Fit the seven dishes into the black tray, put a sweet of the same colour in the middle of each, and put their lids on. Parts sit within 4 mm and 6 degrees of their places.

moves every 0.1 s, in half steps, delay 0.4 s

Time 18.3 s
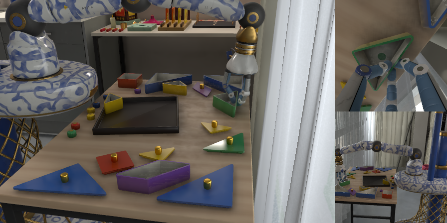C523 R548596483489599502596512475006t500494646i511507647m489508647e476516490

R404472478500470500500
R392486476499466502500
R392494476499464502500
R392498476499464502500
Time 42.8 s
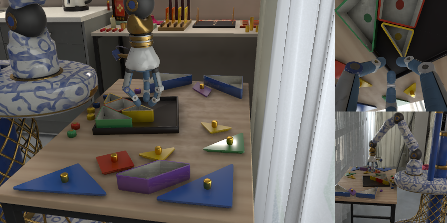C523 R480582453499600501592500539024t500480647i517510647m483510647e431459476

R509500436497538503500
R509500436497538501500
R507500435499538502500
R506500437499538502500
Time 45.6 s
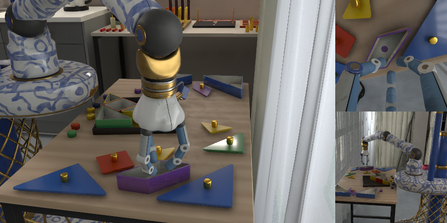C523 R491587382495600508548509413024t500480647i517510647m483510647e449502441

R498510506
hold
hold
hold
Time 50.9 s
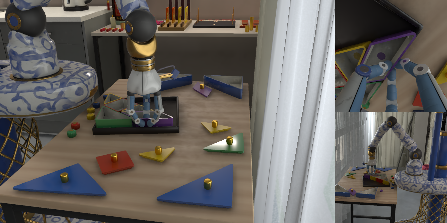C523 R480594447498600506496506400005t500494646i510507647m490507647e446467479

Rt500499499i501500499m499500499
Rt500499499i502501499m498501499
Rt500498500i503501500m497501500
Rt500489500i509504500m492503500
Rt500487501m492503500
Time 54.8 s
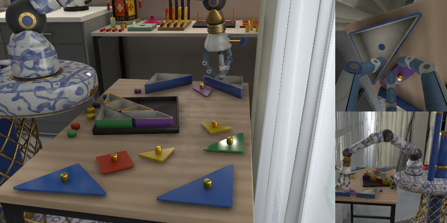C523 R541587523511599508417513446027t500479647i519511646m481511647e462489524

R503530497
R503534499
R506528502
R505520504
R503508503
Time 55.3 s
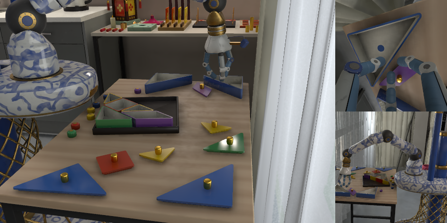C523 R542589523511599508416513447027t500479647i519511646m481511647e462490524

hold
hold
Rt500510500i492495500m509495500
Rt500518497
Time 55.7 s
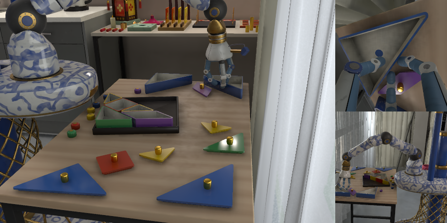C523 R543595523511599508416514447027t500479647i519511646m481511647e465493524

Rt500517497
Rt500510497i496498500m504498499
Rt500511495i495497499m504497498
Rt500514493i493494498m506494497
Ri492492497m507492495
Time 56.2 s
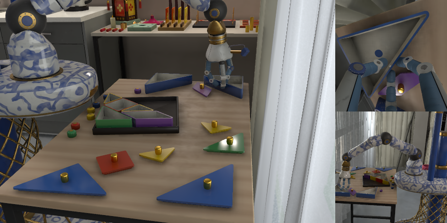C523 R543595523511599508416514447014t500487647i514508647m486508648e465494524

Ri491489495m509489494
Ri491487493m510487492
Ri491486491m511485491
hold
hold
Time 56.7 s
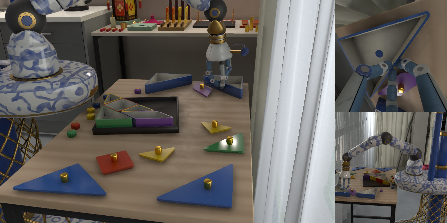C523 R543595523511599508416514447007t500494646i511508648m488509648e465494524

R500486500
R499468497
R497442497500496500500
R494424494500490500500
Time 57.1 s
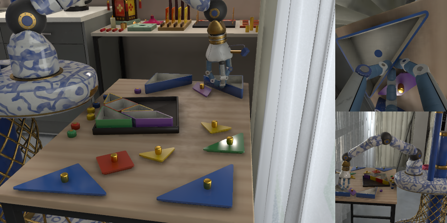C523 R543595523511599508416514447006t500493647i510507647m490507647e465494525

R488434485500478500500
R482454477500468500500
R479472474500462500500
R477482473500462500500
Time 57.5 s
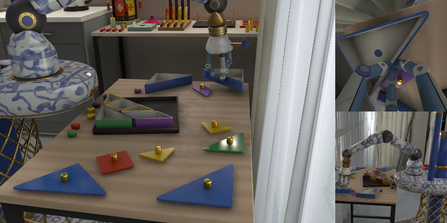C523 R542587523511599508417514445005t500493647i510507647m490507647e463490524

R477486473500462500500
R478490471500462500500
R477494473500460500500
R479494474500460500500
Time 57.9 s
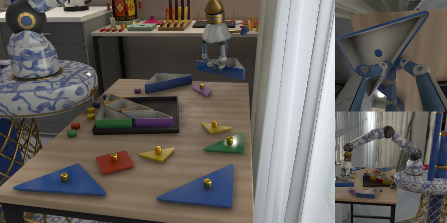C523 R539578518509599510433514427005t500493647i510507647m490507647e459482520

R477496473500462500500
R477498473502462501500
R477498473502462501500
R480498472500462500500
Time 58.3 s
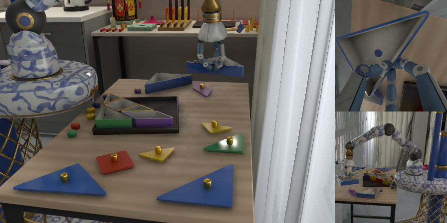C523 R534576512506599512457514411005t500492647i510507646m490507646e458478514

R479498474500462500500
R477498473500460500500
R477498473500462500500
R477500473500462500500
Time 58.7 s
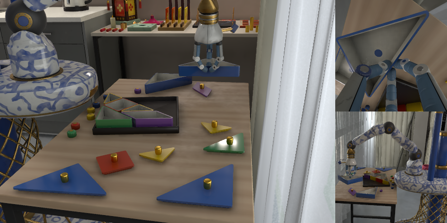C523 R529576507502599514484514402005t500492647i510507646m490507646e456476509

R477500473499462502500
R479498474499462502500
R479498476502460501500
R477498473502462501500
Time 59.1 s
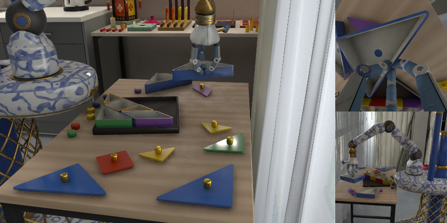C523 R524576501498599514513514402005t500492647i510507646m490507646e455474504

R477498473500462500500
R479498474500462500500
R477498475499462502500
R477500475499462502500
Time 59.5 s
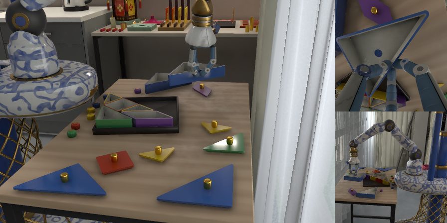C523 R519576495494599513541515410005t500492647i510507646m490507646e454472500

R479500476500460500500
R479498474500462500500
R479498474499462502500
R477500473499462502500
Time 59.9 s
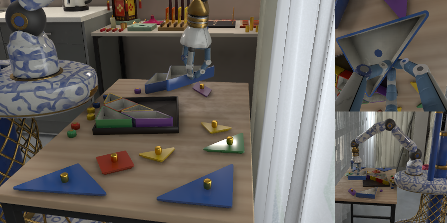C523 R514576490490599511565514425005t500492647i510507646m490507646e453471497

R477500475502462501500
R477500473500462500500
R477500473499460502500
R479500476499462502500
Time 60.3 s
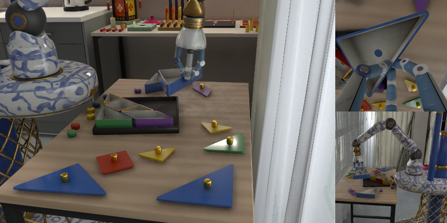C523 R511576485488599508581514444005t500492647i510507646m490507646e451469494

R480502478500466500500
R480504478500468500500
R486504485499476502500
R491504490499484502500
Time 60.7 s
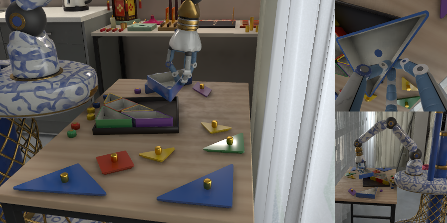C523 R505576479486599504595515473005t500492647i510507646m490507646e449467491

hold
R499500497500498500500
hold
hold
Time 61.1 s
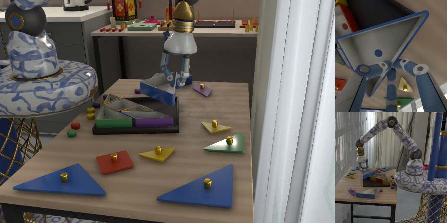C523 R502577475485599501599515494005t500492647i510507646m490507646e447466489

R500510500
R500522500498500499500
R500532500499498497500
R499534502
R499536502
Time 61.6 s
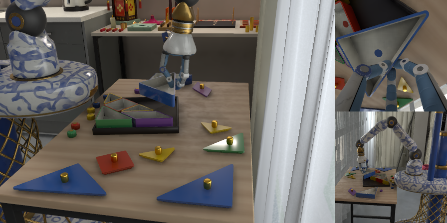C523 R501578474485599500599515496005t500492647i510507646m490507646e447466488

R499536502
R498534499
R499528496
R499522496
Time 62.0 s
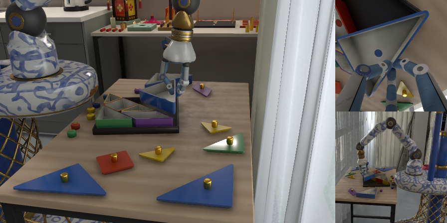C523 R501584474486599500599514497005t500492647i510507646m490507646e450468488

R499516496
hold
R500502500
hold
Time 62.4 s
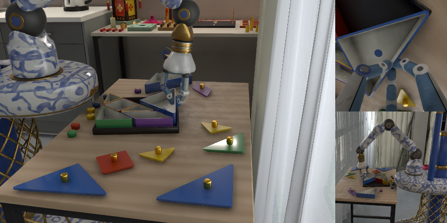C523 R501592474486599500599514497005t500492647i510507646m490507646e453472487

hold
R500502500t500507496i500499500m499500500
Rt500500499i499500500m501500500
Rt500499500i501500500m499500500
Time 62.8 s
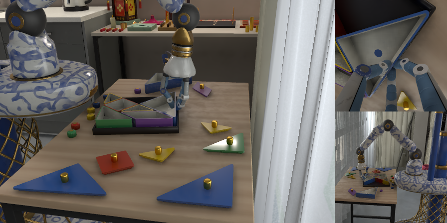C523 R501594474486599500599514496004t500492647i510506646m491506646e454473487

Rt500498500i501500499m499500499
Rt500498500i502500500m498500500
Rt500498500i503501500m497501500
Rt500489499i509504500m491504500
Rt500485500i513506500m487506500
Rt500485500i512506500m488506500
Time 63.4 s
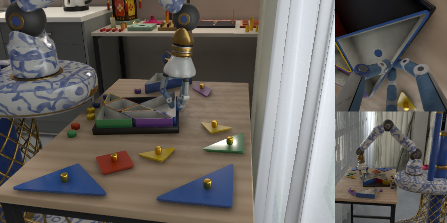C523 R501594474486599500599514496008t500490647i510508646m490508646e454473487

Ri507504500m493503500
hold
hold
hold
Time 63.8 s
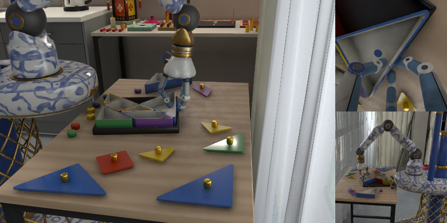C523 R501594474486599500599514496019t500484646i515510646m485510646e454473487

R503500499m500500501
R504492499
R502478501
R499462508500504500500
R498450518500508500500
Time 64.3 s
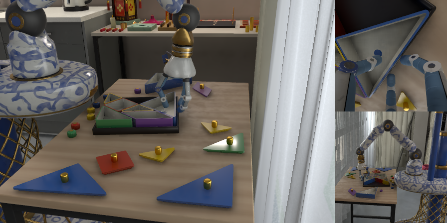C523 R501594474486599500599514497040t500472647i524514646m476514646e454473487

R499452535500518500500
R496470556500528500500
R495486572500534500500
R495494577500536500500
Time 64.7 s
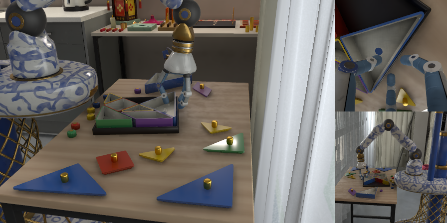C523 R502590474486599500599514495040t500472647i524514646m476514647e452471487

R496496575502538501500
R496498575502538501500
R498500575502536501500
R498500575502536501500
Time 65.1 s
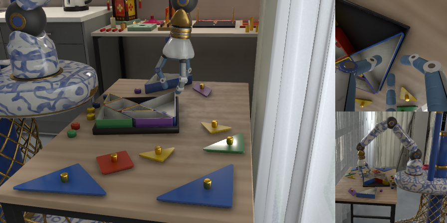C523 R501583483487599501597513481040t500472647i524514646m476514647e448467493

R496500575502536501500
R494500574502536501500
R495502577502536501500
R496504575500536500500
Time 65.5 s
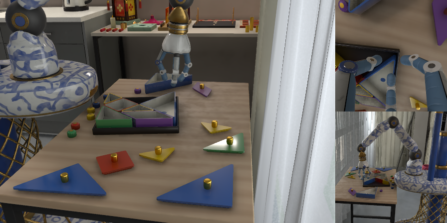C523 R500582501488599506586514451040t500472647i524514646m476514647e447465501

R497506573500536500500
R497510566503532499500
R497514552503524499500
R497518533502516501500
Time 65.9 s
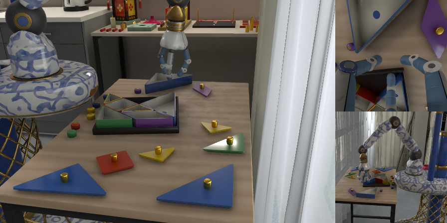C523 R499582516489599509572514432040t500472647i524514646m476514647e446465508

R499516516500510500500
hold
hold
hold
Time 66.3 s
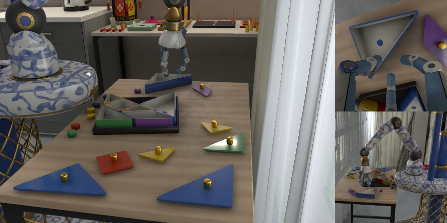C523 R498585532492599512552514416040t500472647i524514646m476514647e445466515

R500510500502498501500t500505500i497498501m504498500
R498520499e509510505
R498530499i496497500
R499534502t500503499i496497498m505497498
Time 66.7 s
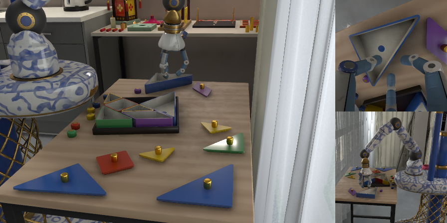C523 R498587534492599512548514413040t500472647i524514646m476514647e446467516

R499528504t500501500i498499500m501499500
R496518505
R497510503
hold
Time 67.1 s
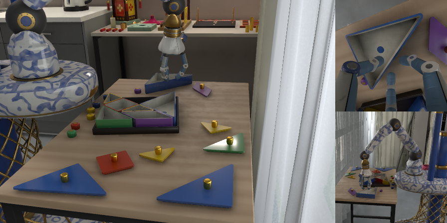C523 R498591534492599512549515414033t500476647i522513647m479512647e448469517

R500500500
hold
Rt500509500i492495500m508496500
Rt500517498i490494500m510495500
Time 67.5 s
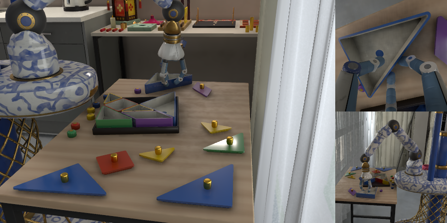C523 R497595535492599512549515414030t500477647i520512647m480511647e450471518

Rt500518497
Rt500512497i495497499m505497499
Rt500511497i497497499m503497499
Rt500514493i495495497m504495497
Rt500518490i494493496m506493496
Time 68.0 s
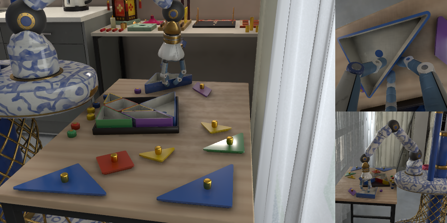C523 R497595535492599512549515414017t500485647i515509647m485509647e450471518

Rt500519489i492490495m507490495
Rt500519487i492487493m508487494
Rt500519486i491484492m509484492
hold
hold
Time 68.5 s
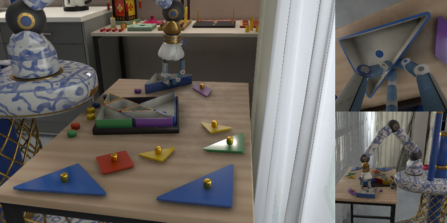C523 R497595535492599512549515414007t500495646i511509648m489509648e450471518

hold
R498484499500498500500
R499466497500496500500
R494452492500486500500
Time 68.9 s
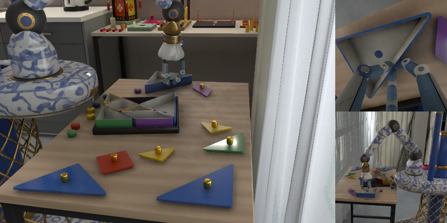C523 R497595535492599512549515414006t500495645i511509647m489509647e450471518

R494444487500474500500
R490450486500468500500
R489460484500464500500
R489472484502462501500
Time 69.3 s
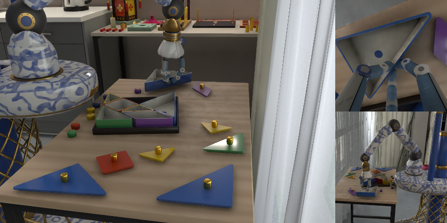C523 R497592534492599512550515415006t500495645i511509647m489509647e448469517

R489478484502462501500
R489484484500460500500
R489486484500462500500
R489488484499462502500
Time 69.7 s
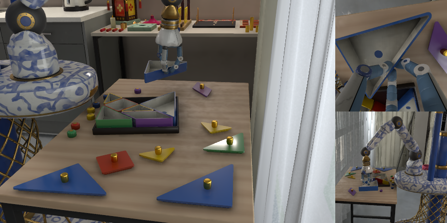C523 R495582531490599510568514428006t500495645i511509647m489509647e443464514

R487490483499462502500
R489492484500462500500
R489494484500462500500
R489496484500462500500
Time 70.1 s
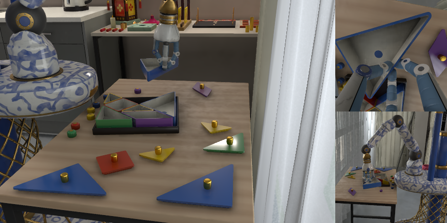C523 R493578528488599508586514451006t500495645i511509647m489509647e441462511

R489496484499462502500
R487496483499462502500
R489496484500462500500
R489498484500462500500
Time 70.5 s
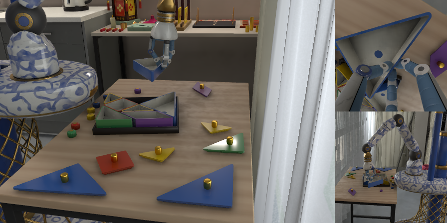C523 R490577524486599504596515477006t500495645i511509647m489509647e439461509

R487500483500462500500
R489500484500462500500
R489498484498462499500
R488498485497462501500
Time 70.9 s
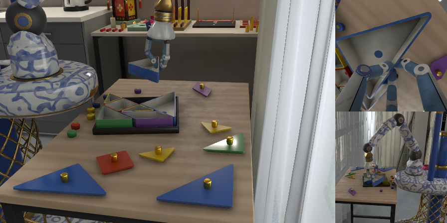C523 R488576520485599500599515505006t500495645i511509647m489509647e438459507

R486498485499462502500
R487500483500462500500
R487498483500462500500
R489498484499462502500
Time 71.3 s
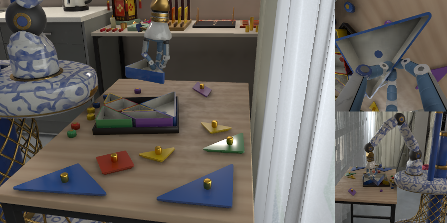C523 R485576517486599496593514533006t500495645i511509647m489509647e436458505

R489500484499462502500
R489500484500462500500
R487498483500462500500
R487498483500462500500
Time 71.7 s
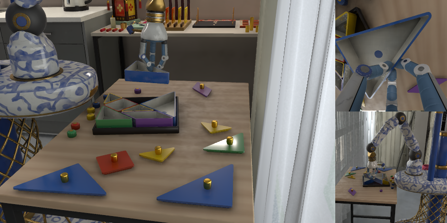C523 R483576513488599492582514556006t500495645i511509647m489509647e434457504

R489500484500462500500
R489500484500462500500
R489500484497462501500
R487502483497462501500
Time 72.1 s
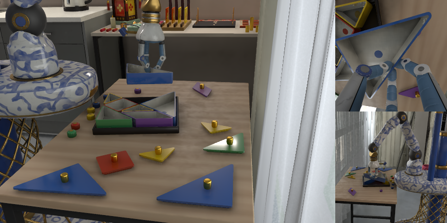C523 R480576510491599489563514577006t500495645i511509647m489509647e431455502

R487502483500464500500
R488502485500466500500
R490502486500468500500
R493504489500476500500
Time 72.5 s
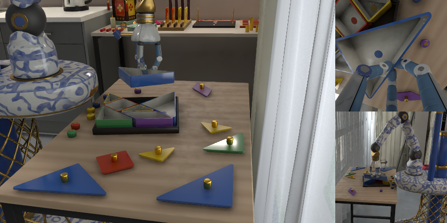C523 R477577506494599487535514593006t500495645i511509647m489509647e428454500

R494504492497486501500
R497502497498492499500
hold
R500498500500500500500
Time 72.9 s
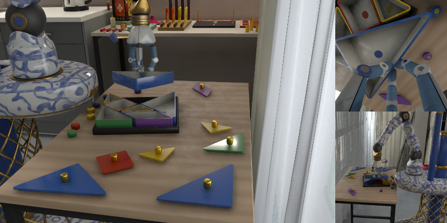C523 R475578502498599486510514599006t500495645i511509647m489509647e426453499

hold
R500500500
R498508499504500499500
R499518497509500499500
